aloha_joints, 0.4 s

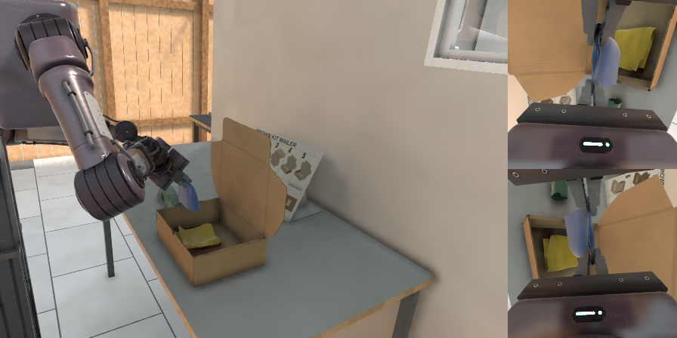R joints 14 49 -71 126 16 -48 -33, 397 -32 1022, 65 38 -65, 70 4 72, 10. L joints -31 7 -36 126 34 -43 -99, 393 51 1023, 71 -17 -68, -69 -3 -72, 4. Torso joints 917. Base. Camera 55 -1035 1461, 47 81 -34, 87 -48 6
[-0.535, 0.116, -0.631, 2.198, 0.595, -0.751, -1.721, 0.04, 0.239, 0.849, -1.244, 2.191, 0.279, -0.840, -0.569, 0.09, 0.917, 0.000, 0.000, 0.000]

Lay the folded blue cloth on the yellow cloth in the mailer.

[-0.535, 0.117, -0.629, 2.199, 0.592, -0.753, -1.718, 0.00, 0.239, 0.847, -1.245, 2.190, 0.282, -0.842, -0.572, 0.04, 0.917, 0.002, -0.025, 0.000]
